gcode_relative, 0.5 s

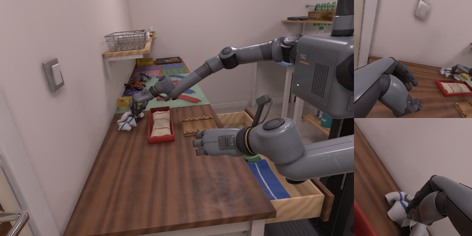R 828 -348 869, 44 -10 -89, 86 35 38, 0, tips 14 41 124, 23 45 123, 6 51 126, -13 47 121. L 531 214 999, 2 -86 -51, -100 -2 0, 28, tips 17 -24 124, 26 -69 125, 6 -69 125, -15 -69 121. Base. Camera 632 783 1325, -1 -91 -41, -100 5 -8

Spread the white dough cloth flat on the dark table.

T1 G91 G1 X0.9 Y0.1 Z1.0
T2 G91 G1 X0.0 Y0.0 Z0.0 A0.0 B0.0 C0.0 S28.7
